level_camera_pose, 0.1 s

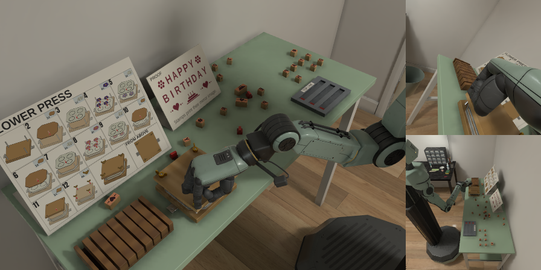R -21 746 543, -36 93 -11, -90 -38 -21, 0, tips 28 53 96, 24 54 148, 8 53 89, -13 48 80. Base. Camera 823, -1 69 72, 100 1 0
R495686386464593489410462479000t500500500i500500500m500500500r500500500 B500500500

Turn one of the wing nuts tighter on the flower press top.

R493687386464593489410462479000i499505501
